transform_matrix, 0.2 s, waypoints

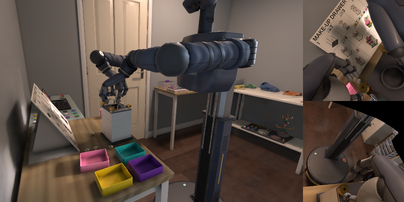R 427 -218 227, 0 0 -100, -90 44 0, 30, tips 15 24 124, 24 69 125, 6 69 125, -10 40 66, -22 39 59. L 492 -85 228, 0 0 -100, -95 31 0, 30, tips 15 -24 124, 24 -69 125, 6 -69 125, -10 -40 66, -21 -39 60. Base. Camera 649 680 437, -41 -87 -26, -91 42 3
right matrix: -0.439 -0.898 -0.002 0.427 -0.898 0.439 0.002 -0.218 -0.001 0.002 -1.000 0.227; gripper: 0.030; thumb: 0.015 0.024 0.124; index: 0.024 0.069 0.125; middle: 0.006 0.069 0.125; ring: -0.010 0.040 0.066; little: -0.022 0.039 0.059
left matrix: -0.308 -0.951 0.001 0.492 -0.951 0.308 0.002 -0.085 -0.002 0.000 -1.000 0.228; gripper: 0.030; thumb: 0.015 -0.024 0.124; index: 0.024 -0.069 0.125; middle: 0.006 -0.069 0.125; ring: -0.010 -0.040 0.066; little: -0.021 -0.039 0.060
base: 0.000 0.000 0.000

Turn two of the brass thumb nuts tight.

right matrix: -0.315 -0.949 -0.001 0.427 -0.949 0.315 0.003 -0.218 -0.002 0.001 -1.000 0.228; gripper: 0.029; thumb: 0.014 0.025 0.124; middle: 0.006 0.068 0.125; ring: -0.010 0.040 0.065; little: -0.021 0.039 0.059
left matrix: -0.317 -0.949 0.005 0.492 -0.949 0.317 0.001 -0.085 -0.002 -0.004 -1.000 0.228; ring: -0.010 -0.041 0.066
base: 0.000 0.000 0.001
